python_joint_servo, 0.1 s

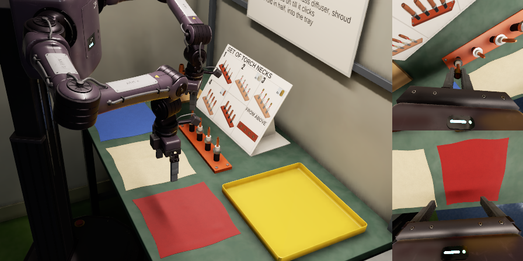R joints 78 60 -92 115 -81 -11 115, 400 -244 161, 0 0 -100, 49 -87 0, 110. L joints 86 43 -107 103 -72 -7 143, 442 184 127, -1 0 -100, -10 -100 0, 16. Torso joints 845. Base. Camera 550 -1287 970, -5 84 -54, 100 8 3
right.servo_j([1.358, 1.048, -1.599, 2.013, -1.419, -0.190, 2.016])
right.gripper.move(0.110)
left.servo_j([1.497, 0.757, -1.860, 1.801, -1.253, -0.127, 2.503])
left.gripper.move(0.016)
torso.move(0.845)
base.move(0.000, 0.000, 0.000)

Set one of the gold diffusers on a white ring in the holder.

left.servo_j([1.488, 0.753, -1.863, 1.795, -1.243, -0.134, 2.500])
left.gripper.move(0.014)
